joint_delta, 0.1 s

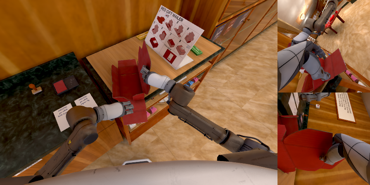R joints 7 35 -40 112 -22 -3 -6, 587 -93 208, 94 20 -29, -6 90 43, 0, tips 17 43 134, 25 53 134, 4 60 136, -11 66 131. L joints -3 27 -40 137 30 -60 -32, 404 48 106, 37 -20 -91, -17 95 -28, 68, tips 12 -9 134, 25 -93 136, 6 -93 135, -12 -94 132. Torso joints 914. Base. Head -6 56. Camera 121 -7 713, 55 -5 -83, -10 -100 0

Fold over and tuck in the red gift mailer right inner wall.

R496492501489502505500501t507543474i494480489m501485492r500496499 L357472451509288580432519t498511500i500490500m500489500r500489500 B500500500
